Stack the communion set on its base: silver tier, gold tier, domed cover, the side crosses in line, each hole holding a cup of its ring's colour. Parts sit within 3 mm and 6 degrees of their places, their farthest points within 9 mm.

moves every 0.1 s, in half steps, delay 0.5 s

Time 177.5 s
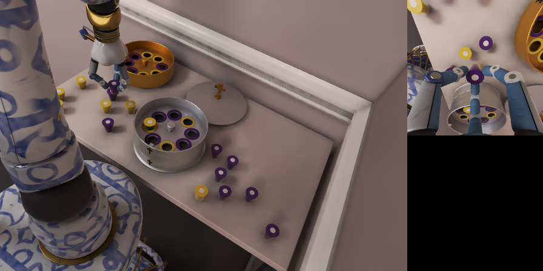C550 R454636402500600500592500539029t500478646i519511647m480511646e442533332

R557542474499524498500e497506524
R533550485499518498500t500504498i494496497m504497498e491508533
R513542494501512497500t500505498i494495497m505497498e491508530
R503526498
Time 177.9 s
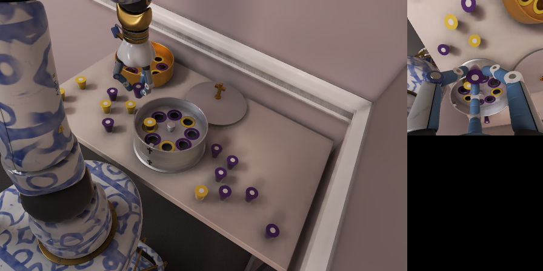C550 R472630393499600500598501519029t500478646i519511647m481511646e449531324

R500508500500502500500i495496498m504498498
Rt500504499
R500500500i496496498
R500502500m503498499
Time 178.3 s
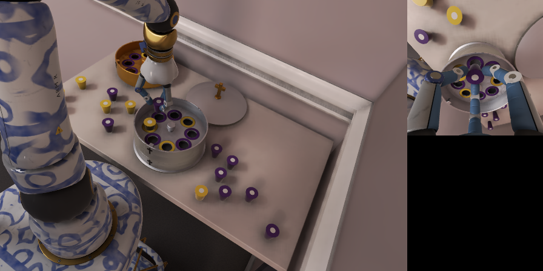C550 R485637387499600500600501502029t500478646i519511647m480511646e450532327

R498510501
R498518501499500503500
R501520502499500506500
R501518502t500503499i497498499m502499499
